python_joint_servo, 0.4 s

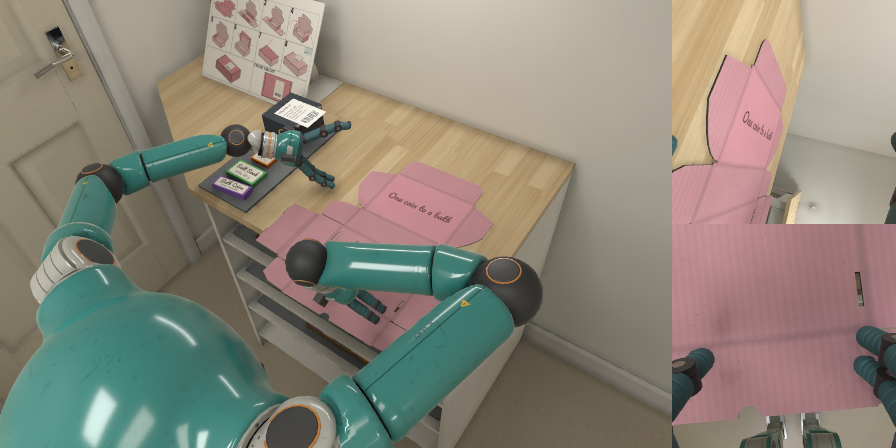R joints 114 45 -84 132 -116 89 27, 413 -31 41, 41 1 -91, -4 -100 -3, 100, tips 0 -59 146, 12 58 147, -12 59 146. L joints 64 70 -38 89 -56 25 -50, 678 211 98, 63 -71 -31, 23 -22 95, 126, tips 0 84 140, 12 -83 141, -12 -83 141. Torso joints 384. Base. Camera -26 -443 913, 48 47 -74, 62 -78 -10
right.servo_j([1.997, 0.786, -1.472, 2.305, -2.018, 1.555, 0.476])
right.gripper.move(0.100)
right.move_thumb(0.000, -0.059, 0.146)
right.move_index(0.012, 0.058, 0.147)
right.move_middle(-0.012, 0.059, 0.146)
left.servo_j([1.113, 1.229, -0.666, 1.559, -0.983, 0.436, -0.878])
left.gripper.move(0.126)
left.move_thumb(0.000, 0.084, 0.140)
left.move_index(0.012, -0.083, 0.141)
left.move_middle(-0.012, -0.083, 0.141)
torso.move(0.384)
base.move(0.000, 0.000, 0.000)

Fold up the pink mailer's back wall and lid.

right.servo_j([1.972, 0.662, -1.540, 2.275, -2.069, 1.592, 0.477])
right.gripper.move(0.101)
right.move_index(0.012, 0.059, 0.147)
left.servo_j([1.104, 0.980, -0.442, 1.249, -0.835, 0.720, -1.298])
